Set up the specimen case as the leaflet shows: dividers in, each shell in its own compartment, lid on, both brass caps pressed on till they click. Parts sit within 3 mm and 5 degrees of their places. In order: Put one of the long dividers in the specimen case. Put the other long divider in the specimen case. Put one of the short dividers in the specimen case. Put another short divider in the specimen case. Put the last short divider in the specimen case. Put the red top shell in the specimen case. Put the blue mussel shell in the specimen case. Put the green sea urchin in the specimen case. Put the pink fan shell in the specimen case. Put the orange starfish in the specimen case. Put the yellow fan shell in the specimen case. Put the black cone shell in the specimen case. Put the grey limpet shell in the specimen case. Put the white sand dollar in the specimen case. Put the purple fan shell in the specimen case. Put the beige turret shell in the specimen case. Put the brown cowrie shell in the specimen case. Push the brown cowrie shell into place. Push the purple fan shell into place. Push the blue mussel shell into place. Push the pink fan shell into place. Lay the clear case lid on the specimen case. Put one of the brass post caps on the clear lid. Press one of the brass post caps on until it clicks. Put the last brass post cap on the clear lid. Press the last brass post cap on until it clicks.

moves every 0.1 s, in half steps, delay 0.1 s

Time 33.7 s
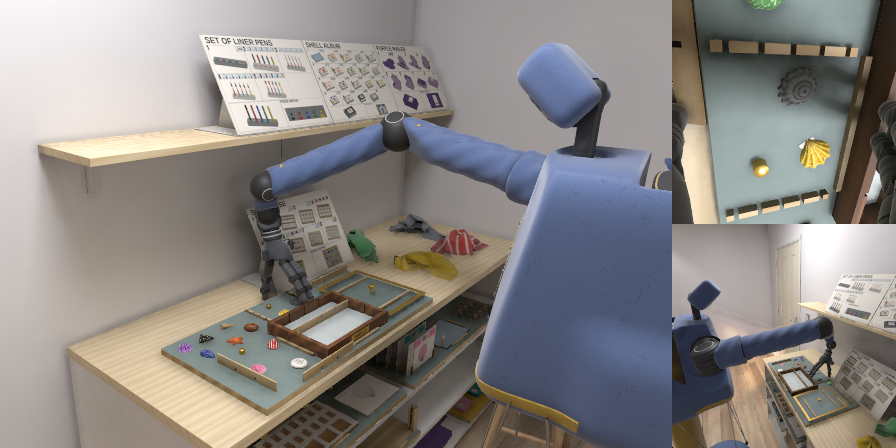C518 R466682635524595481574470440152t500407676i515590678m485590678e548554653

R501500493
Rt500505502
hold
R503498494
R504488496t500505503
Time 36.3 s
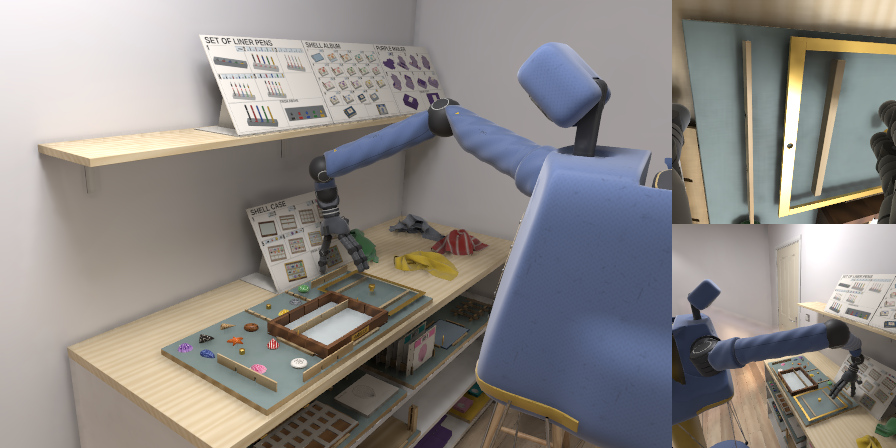C518 R511677687524595481575469441152t500408677i515590678m485590678e587545678

R498514493
R498512493
R496508490
R493502487
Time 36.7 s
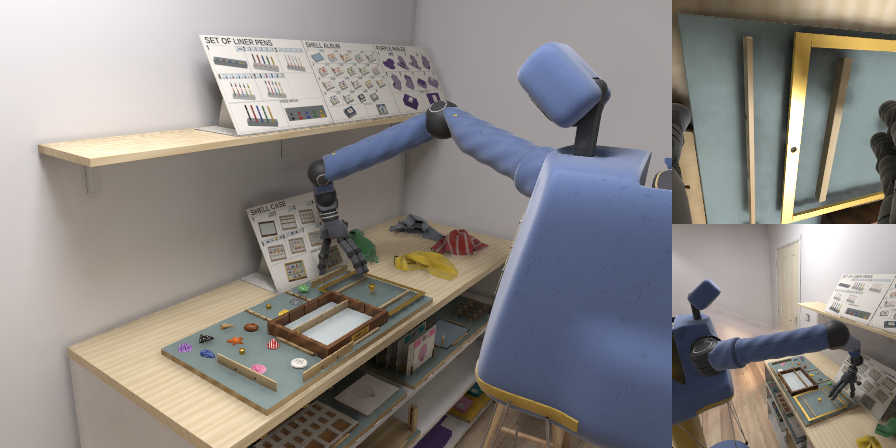C518 R511681686525595481574469441152t500408677i515590678m485590678e585547678

R490498485
R488496480
R482498472
R477498466
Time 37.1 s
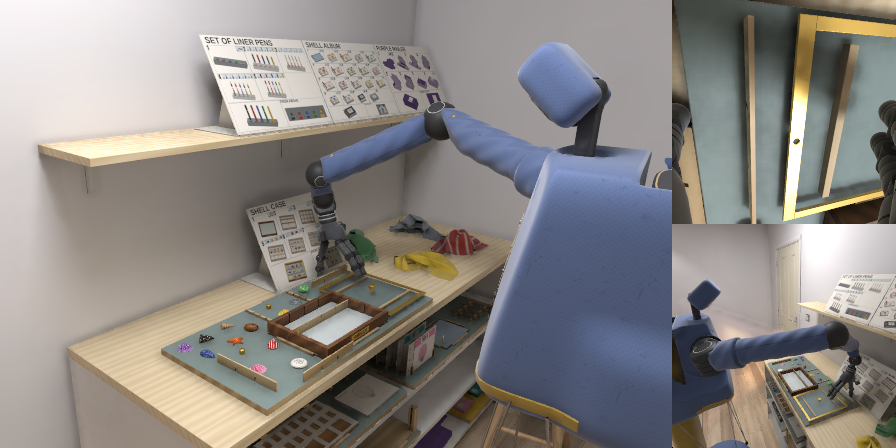C518 R509681684525595481574469441152t500408677i515590678m485590678e583548677

R474496464
R474496464
R477498466
R482498472
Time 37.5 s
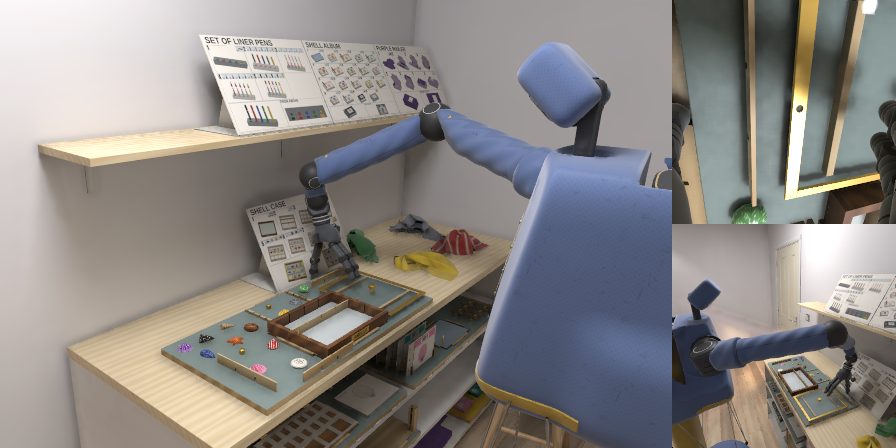C518 R503681677525595481574469441152t500408677i515590678m485590678e579549675

R491496483
hold
hold
hold
